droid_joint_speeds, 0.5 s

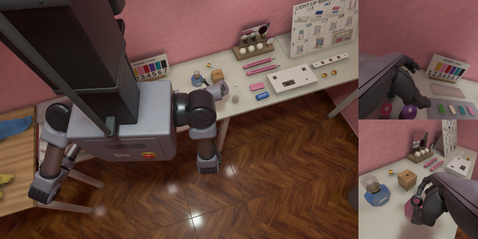R joints -20 5 130 -10 -73 64, 383 -309 85, 29 32 -90, 62 -78 -8, 15, tips 15 25 109, 23 65 110, 5 45 62, -12 43 56, -28 40 52. L joints -49 29 138 11 -23 76, 319 252 142, 41 -71 -57, -87 -50 0, 80, tips 15 1 124, 25 -94 126, 5 -95 125, -11 -40 66, -27 -38 60. Torso joints 443. Base. Camera -303 -213 1148, 43 8 -90, 0 -100 -9

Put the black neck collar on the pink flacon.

[0.06, -0.02, -0.08, -0.01, -0.11, -0.05, 0.99, 0.000, 0.000, 0.000, 0.000, 0.000, 0.000, 0.000, 0.000, 0.000, 0.000, 0.000, 0.000, 0.000, 0.000, 0.000, 0.00, 0.00, 0.00, 0.00, 0.00, 0.00, 0.16, 0.000, 0.000, 0.000, 0.000, 0.000, 0.000, 0.000, 0.000, 0.000, 0.000, 0.000, 0.000, 0.000, 0.000, 0.000, 0.000, 0.000, 0.000, 0.000]
